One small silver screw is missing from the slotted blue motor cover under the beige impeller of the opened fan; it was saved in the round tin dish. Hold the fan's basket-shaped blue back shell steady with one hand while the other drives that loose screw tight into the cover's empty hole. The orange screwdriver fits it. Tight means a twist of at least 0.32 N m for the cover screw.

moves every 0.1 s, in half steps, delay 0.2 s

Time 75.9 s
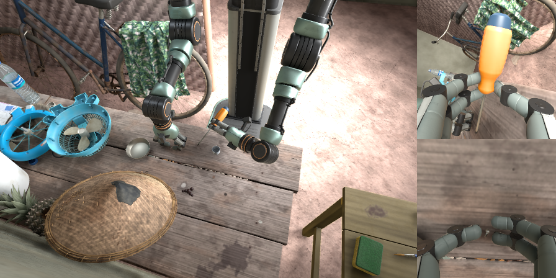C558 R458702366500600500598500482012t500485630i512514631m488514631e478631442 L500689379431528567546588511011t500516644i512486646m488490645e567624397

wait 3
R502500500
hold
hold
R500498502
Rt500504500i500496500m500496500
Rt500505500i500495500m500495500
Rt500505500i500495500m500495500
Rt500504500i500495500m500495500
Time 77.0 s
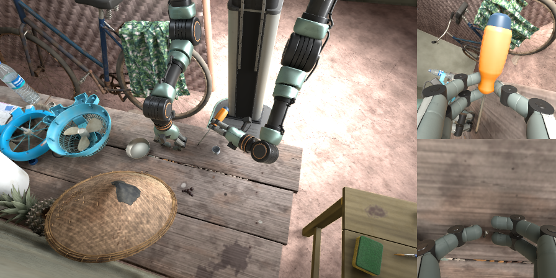C558 R458702365500600500598500482007t500488630i512512631m488512631e478631442 L500689379431528567546588511011t500516644i512486646m488490645e567624397

Rt500504500i500495500m500495500
Rt500504500i500495500m500495500
Rt500499500i500499500m500499500
Rt500500499i500500499m500499499
hold
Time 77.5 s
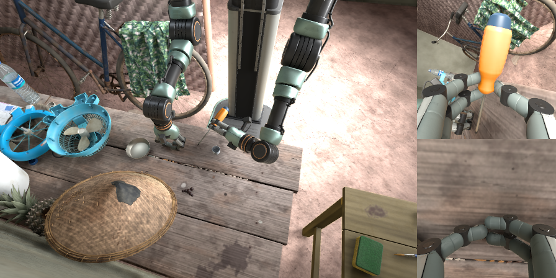C558 R458702365500600500598500482000t500492630i512505631m488506631e478631442 L500689379431528567546588511011t500516644i512486646m488490645e567624397

Rt500502499i500498499m500498499
hold
hold
Ri500500501m500499500
Rt500497500i500504501m500503500
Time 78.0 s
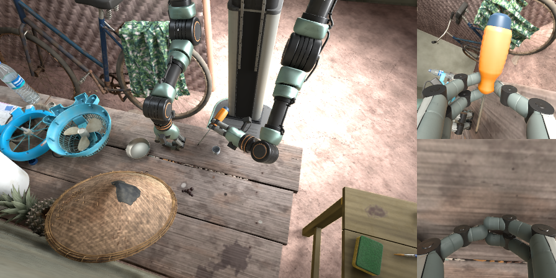C558 R458702365500600500598500482000t500493629i512504630m488505630e478631442 L500689379431528567546588511011t500516644i512486646m488490645e567624397

Rt500493501i500508501m500508501
Rt500492500i500509500m500509500
Rt500494500
Rm500503500
hold
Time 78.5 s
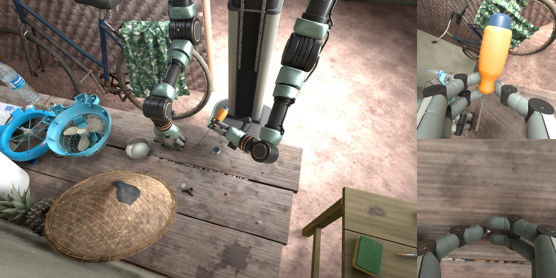C558 R458702365500600500598500482010t500486629i512512630m488513630e478631442 L500689379431528567546588511011t500516644i512486646m488490645e567624397

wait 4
R500498502
R501498504
hold
hold
hold
R500498502500502500500
R500498502500506500500
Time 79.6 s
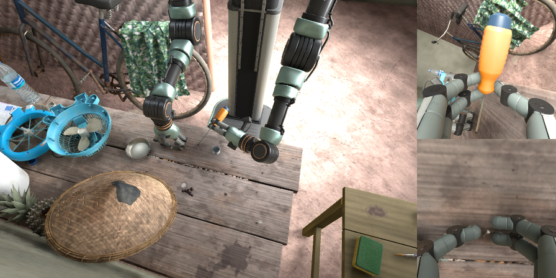C558 R458702366500600500598500482012t500484629i512514630m488514630e478631442 L500689379431528567546588511011t500516644i512486646m488490645e567624397

R502498502500510500500
R502498502500512500500
R504498501500516500500
R504498501500518500500
R502498502500516500500
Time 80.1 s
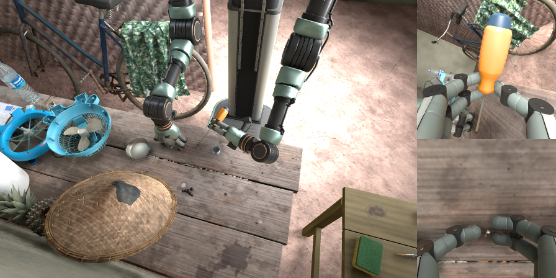C558 R459702366500600500596500471012t500484629i512514630m488514630e478631442 L500689379431528567546588511011t500516644i512486646m488490645e567624397

R502498502500512500500
R502498502500508500500
R502498502500506500500
hold
hold
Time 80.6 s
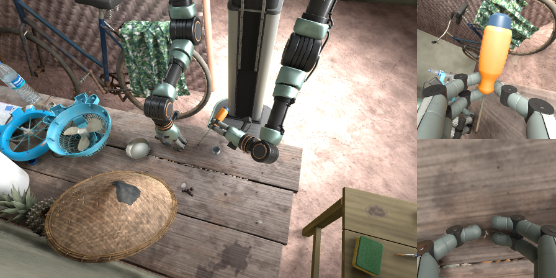C558 R459702366500600500593500463012t500484629i512514630m488514630e478631442 L500689379431528567546588511011t500516644i512486646m488490645e567624397

Rt500505500i500496500m500496500
Ri500495500m500495500
Rt500505500
Rt500504500i500495500m500495500
Ri500495500m500495500
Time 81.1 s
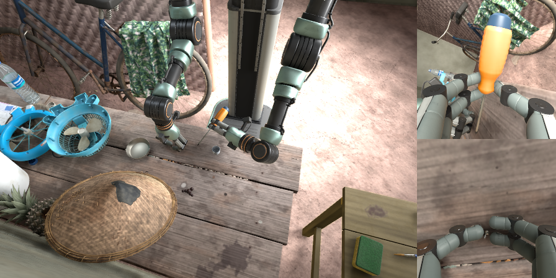C558 R459702366500600500593500462004t500489629i512510630m488510630e478631442 L500689379431528567546588511011t500516644i512486646m488490645e567624397

Rt500503500i500495500m500495500
Rt500504500
Rt500500499i500500499m500500499
Rt500500499i500500499m500500499
Rt500501499i500499500m500498499
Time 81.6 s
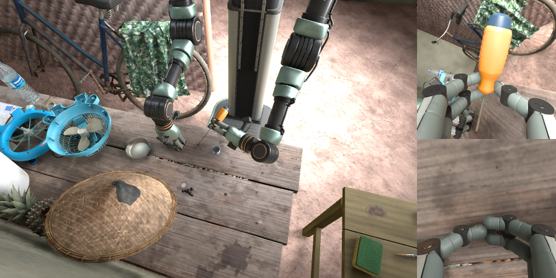C558 R459702366500600500593500462000t500492629i512505630m488505630e478631442 L500689379431528567546588511011t500516644i512486646m488490645e567624397

hold
hold
hold
R500496502
R500494502
